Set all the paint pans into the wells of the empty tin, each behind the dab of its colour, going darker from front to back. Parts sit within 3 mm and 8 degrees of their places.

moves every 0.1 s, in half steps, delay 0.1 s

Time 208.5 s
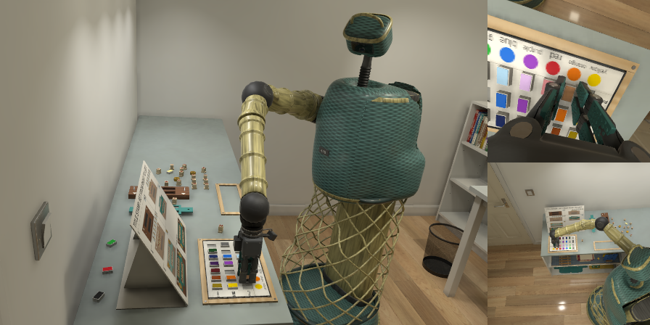C522 R521698500500600500515500401023e521584607

R500472502
R499460506500498500511
R492450519500496500500e488464522
R483442535500494500500e477452538
R470448560500490500500e463446556
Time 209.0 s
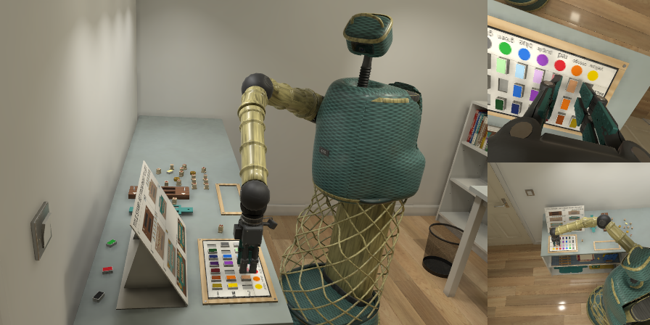C522 R520688503499600499517500401034e520578610

R462458580502488500500e454446569
R455472597502488498500
R449486606500488498500
R446494614500486498500e444462593
R446498616502486498500e445472596
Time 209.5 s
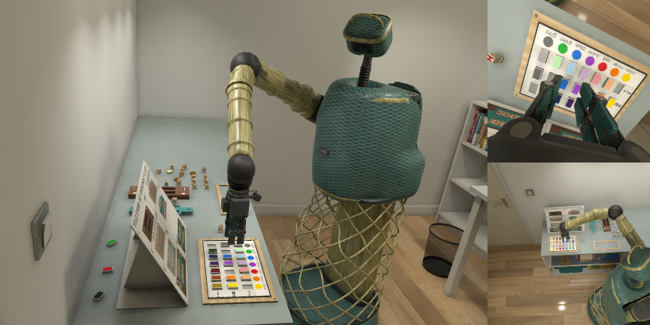C522 R508680527499600499528499404034e508563629

R443502618502486500500e449474598
R445502618502486500500e455476599
R445500618502486498500e458480602
R446500616502486498500e462484603
R445500618502486500500e464488605
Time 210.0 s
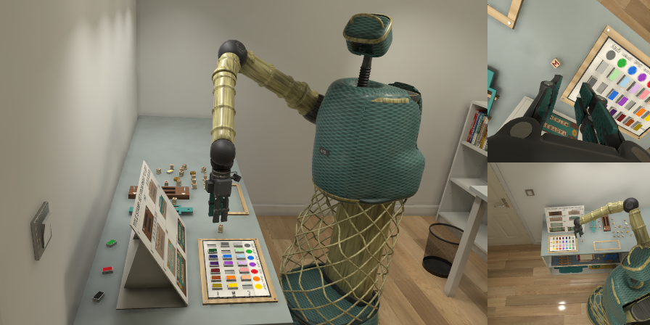C522 R491680562500600499542499409034e492555662

R445502618502486500500e468492606
R443500618502486500500e474494607
R443500618502486500500e478496608
R446500616502486498500e482500608
R446500616502486498500e485504611
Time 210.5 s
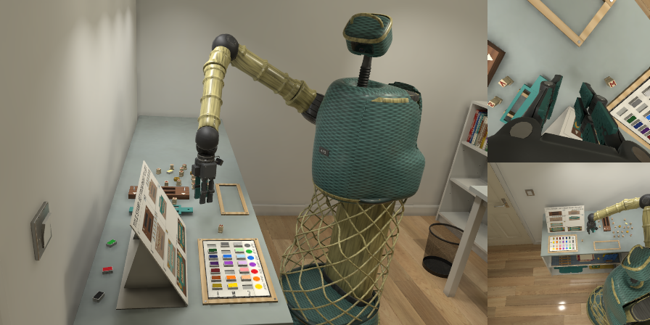C522 R477680591500600499553500415034e486553687

R446500616502486500500e491506612
R446500616502486500500e495508611
R446502616502486500500e499512612
R446500616502486500500e506514611
R445500618502486500500e510518610
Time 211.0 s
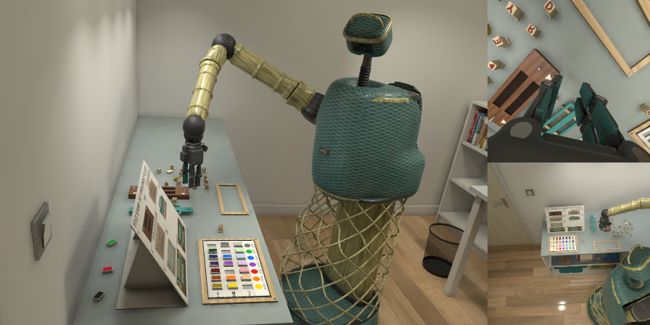C522 R462680623500600499564500423034e483555718

R444500616502486500500e513520606
R446500614502486500500e516524601
R446500614502486500500e520526599
R446498612502486500500e525526596
R449500608500486500500e525528586
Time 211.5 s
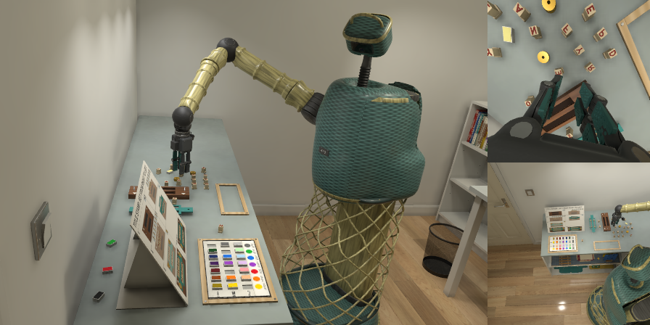C522 R446680655500600500574500433034e487562748

R452502601502488500500e524528578
R456504595502490500500e522528565
R459508586502490500500e522526557
R464514573502490502500e516528546
R470520560502492502500
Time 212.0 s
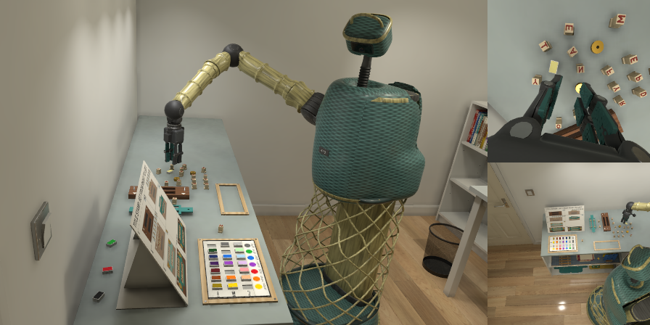C522 R434682681500600499581499442034e494570770

R479526545502494500500
R487528526
R493528513
R499522504
R500514500
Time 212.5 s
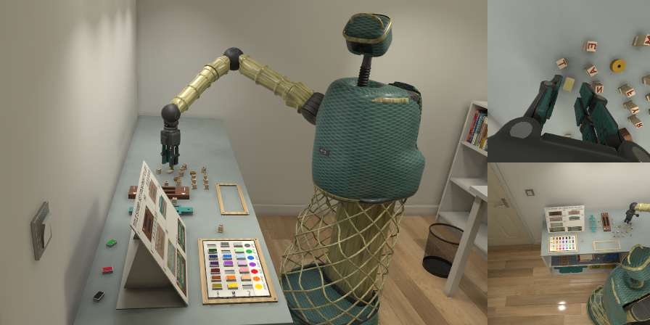C522 R429689690500600500583500445034e495575775

R500506500
R500504500
hold
R502500498
hold
hold
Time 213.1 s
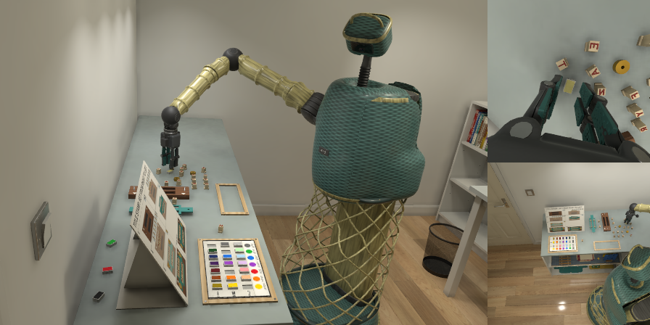C522 R429691690500600500583500444034e494576774

hold
hold
hold
R500498498
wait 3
R502512500500500500493e498510502
R502526500500502500500e493516497
R502532500
R500528498
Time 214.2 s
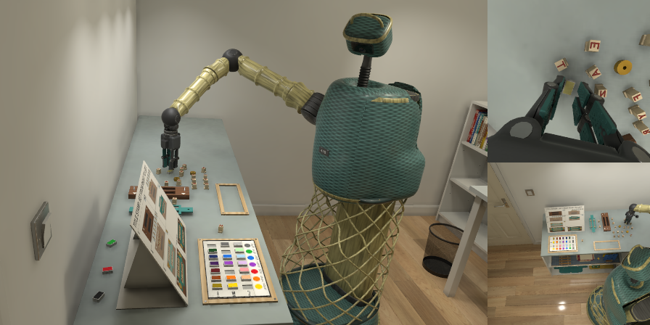C522 R430694690500600500583500444027e493577774

R502518498
R502508498
R500502498
hold
hold
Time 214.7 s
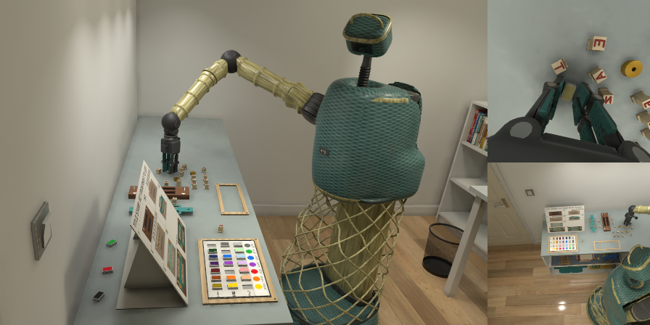C522 R430698690500600500583500444027e492579772

R502498500500500500473
hold
hold
R500500498
hold
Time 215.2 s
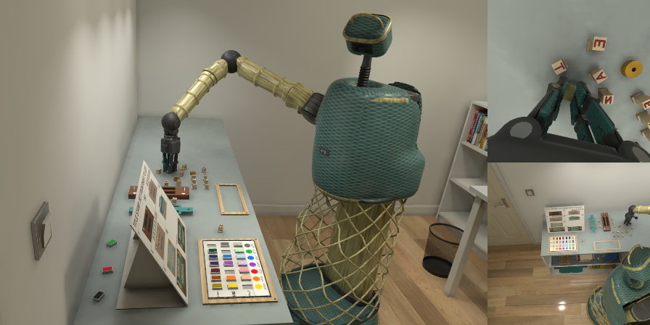C522 R430698690500600500583500444018e492579772

hold
hold
R500492500
R500482500
R503470496
R505460493500502500500e509490508
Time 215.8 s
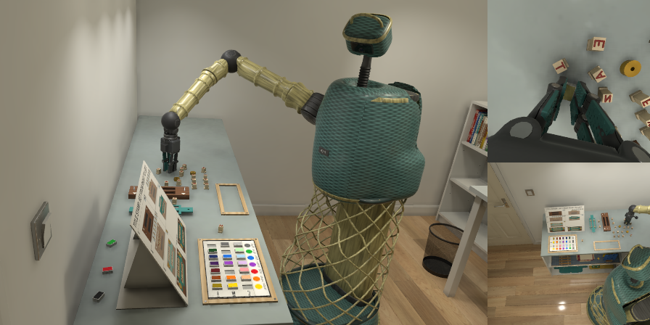C522 R429697690500600500583500444018e492578773

R510450481500504500500e507484503
R516444466500506500500e505474493
R528448440502508500500e495466471
R536456417502510500500e487462453
R545470401500512498500e480460435
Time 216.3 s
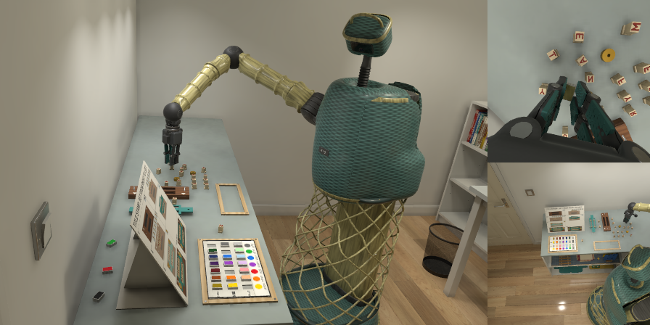C522 R433684682499600500580500440018e494572771

R549486393498512498500e476464424
R552494388498512500500e474468414
R552498384500512500500e475470408
R553498382500512500500e476474402
R555498382498514500500e480474401
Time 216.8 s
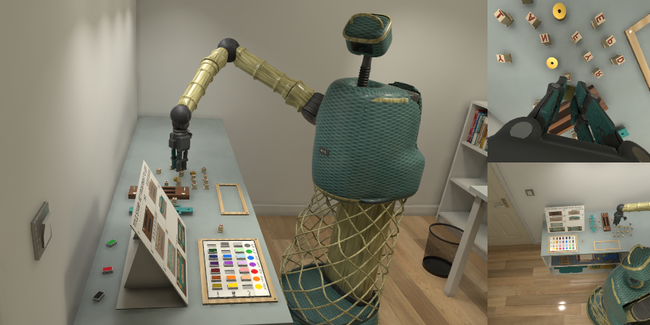C522 R447680653500600501573501431018e487562749

R554498384498514500500e482478399
R552498386498512500500e487482398
R553500382498512500500e492484393
R553500382498514500500e496486391
R554498384498514500500e498490390
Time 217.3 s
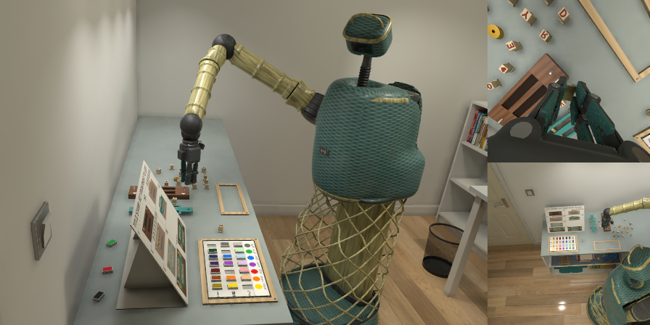C522 R462680621500600501564501423018e483555719

R552498384498512500500e502494391
R552500384498512500500e508496392
R552500384498514500500e512500390
R552498384498514502500e516502393
R552498384500514502500e520506392
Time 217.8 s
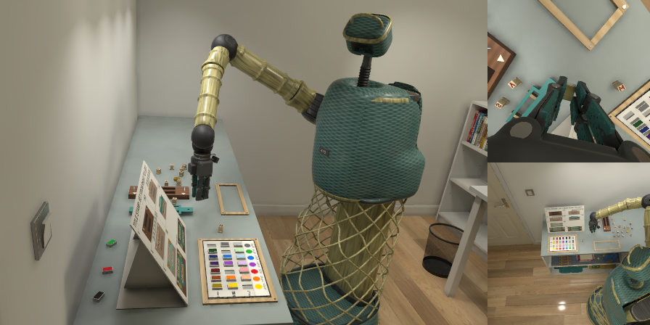C522 R477680590500600500553500415018e485554688

R552500384500512500500e524510395
R552500384498512500500e529510398
R552498386498512500500e533512400
R552498384498514500500e535518401
R552498384498514502500e539522401
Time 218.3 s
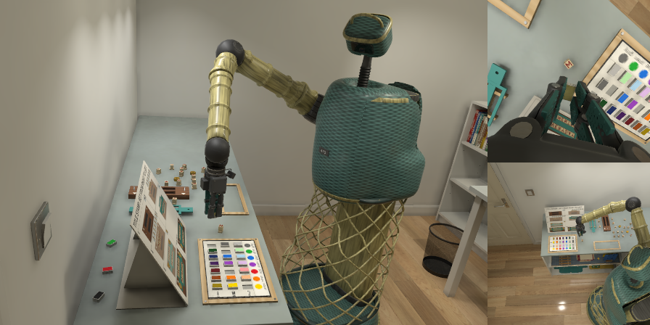C522 R491680558500600501542501409018e493556658

R552500386498512502500e542524404
R552500386498512500500e546528405
R552500388498514500500e548532407
R552500388498514502500e552536410
R549500391500512502500e555540415
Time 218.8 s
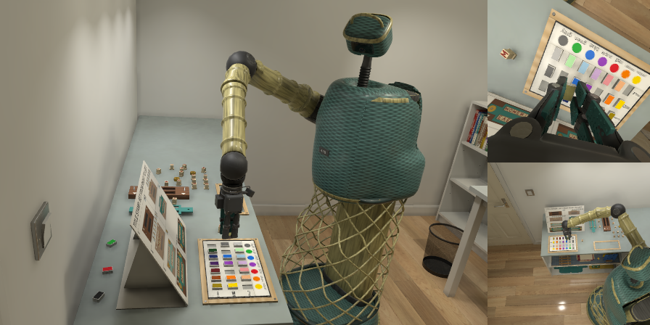C522 R508680523501600501529500404018e508566627

R546506399500510502500e554546421
R542512406498510502500
R536522417498510500500
R529528430498508502500
R522536449498506502500
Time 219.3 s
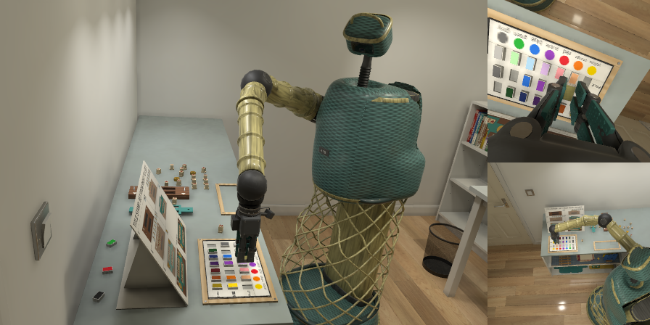C522 R519682499501600501520501402018e520577610

R513542466498506502500e520546471
R503538482e505540485
R499532494e493534495
R500522500e488526500
R500516502e487522502
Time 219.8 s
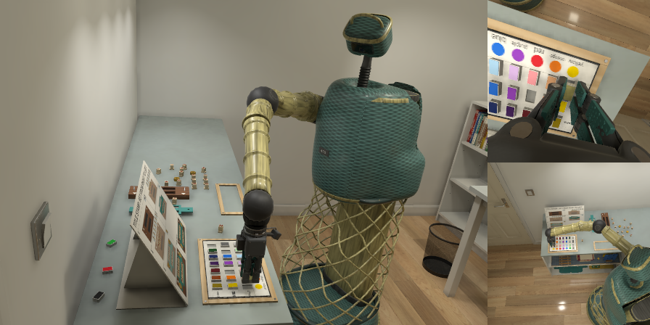C522 R523692491500600500516500401018e525589602

R498510500
R498506500
hold
hold
hold
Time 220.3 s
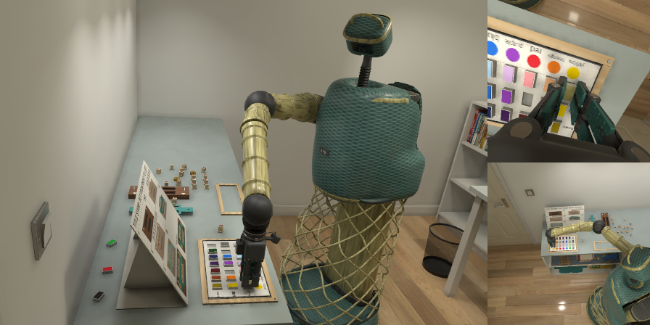C522 R523695491500600500516500401018e524592603

hold
hold
hold
hold
R500500502
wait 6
R498504500500502500500
R498508500
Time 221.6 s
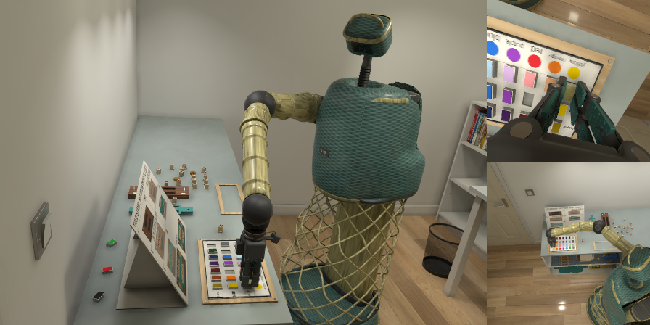C522 R523695491500600500516500401018e524592603

R498510500
R500508500
R500508500
R500508502
R500506502
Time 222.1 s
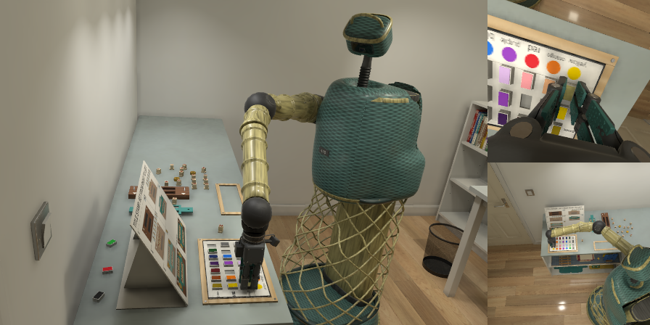C522 R522698491500600500515500401018e524594602

hold
hold
R500504500502500500510
R500504500502500500505
hold
hold
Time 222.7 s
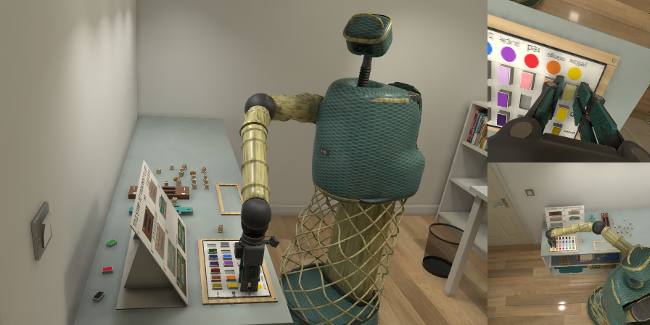C522 R522698491500600501515501401023e524594602

R502494500
R502488500
R500476500
R500464502
R496450509498500500511
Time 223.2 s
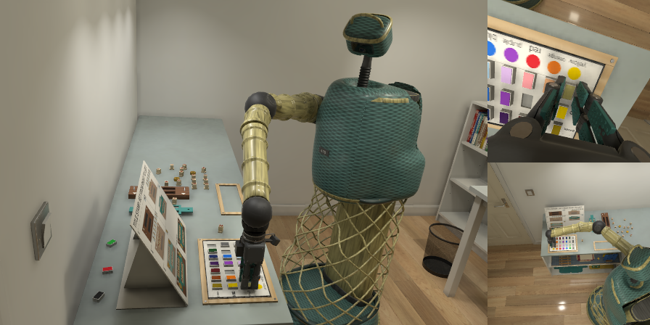C522 R522696491500600500515501401023e524592602

R494440519e479456527
R489432539
R483434560
R475442579
R473456591e453432577
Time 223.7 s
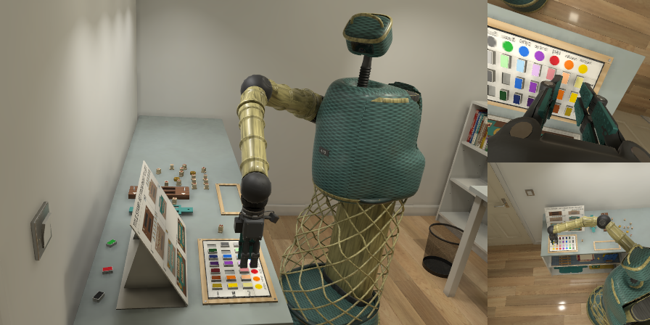C522 R520680499499600499515499401034e518577612

R472468596502500498500e450444580
R470478596e457450577
R471484590e464456573
R477492581e469466565
R479496569e474476554
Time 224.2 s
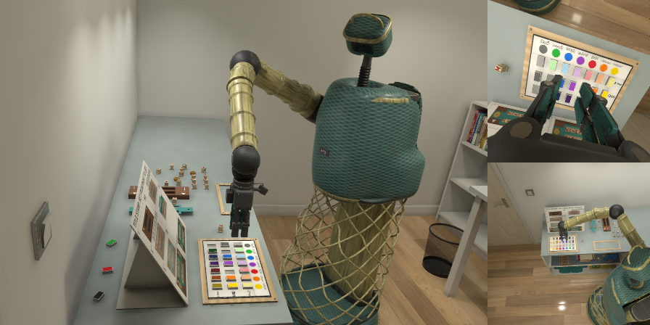C522 R512671524499600499515499401034e506560633

R483498558e479480547
R487498546e485486536
R489500537e489490526
R491500525e492492519
R495500517e493496513
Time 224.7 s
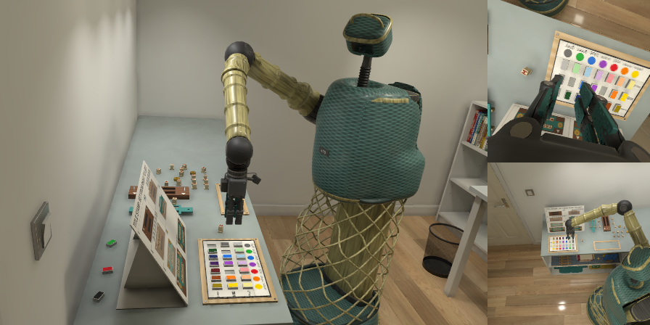C522 R507671539500600500515500401034e501555645

R498500512
R499500506
hold
R500500500
hold
hold
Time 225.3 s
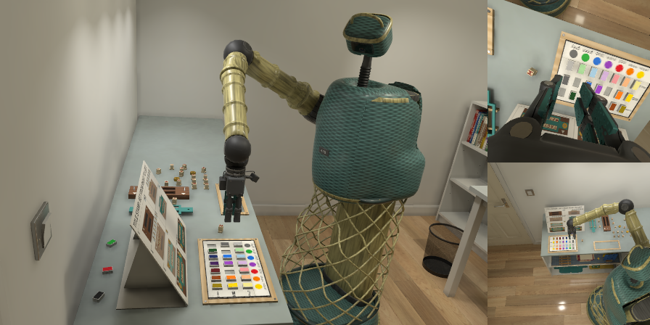C522 R506671542500600500515500401034e500554647

R500496500
R500490500e500490500
R500480500e500480500
R502470500e500470500
R502462500e500462500
R500452500e502454500
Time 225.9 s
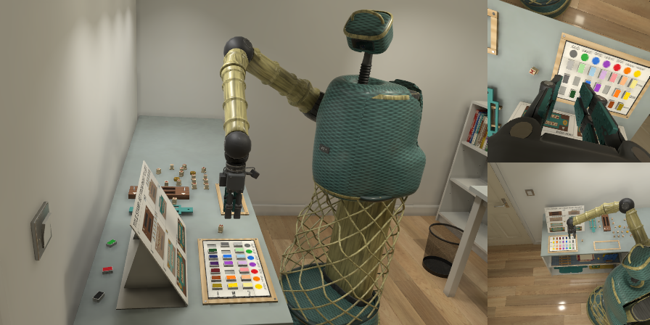C522 R506666542500600500515500401034e500550647

R500448500e502452502
R500452500e502454502
R500456500e500458500
R500460500e500460500
R500458500e500458500
